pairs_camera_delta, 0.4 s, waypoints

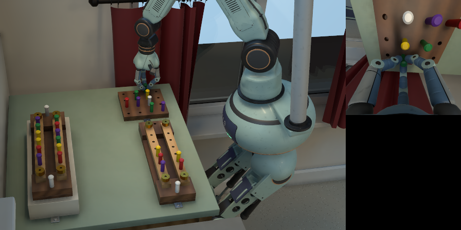R -103 -112 2020, -6 81 59, -97 -18 14, 8, tips 0 -11 146, 11 6 147, -10 6 147. Base. Camera 1155, 5 -81 -59

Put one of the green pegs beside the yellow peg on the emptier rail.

position x=+0 y=-6 z=-5 grip=-8 thumb thumb_x=+0 thumb_y=+13 thumb_z=-8 index index_x=-16 index_y=-10 index_z=-11 middle middle_x=+17 middle_y=-10 middle_z=-12 | base forward=+0 left=+0 turn_left=+0.0
